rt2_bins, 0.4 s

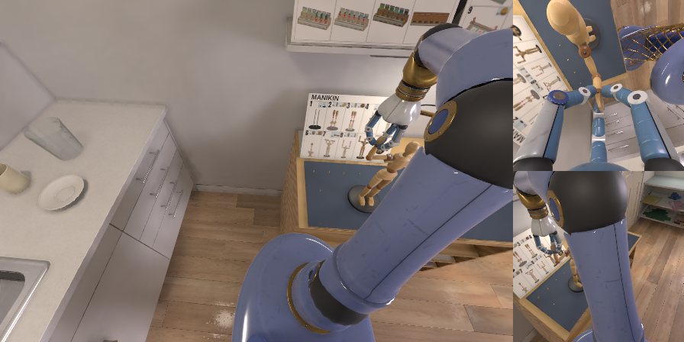R 444 -163 357, -7 -2 -100, -64 77 3, 9, tips 0 -12 145, 10 7 145, -11 7 146. Base. Camera 12 158 790, 57 5 -82, 9 -100 0

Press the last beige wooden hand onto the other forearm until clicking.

0 128 128 130 128 128 128 255 128 128 128 128 128 128 128 128 128 128 128 128
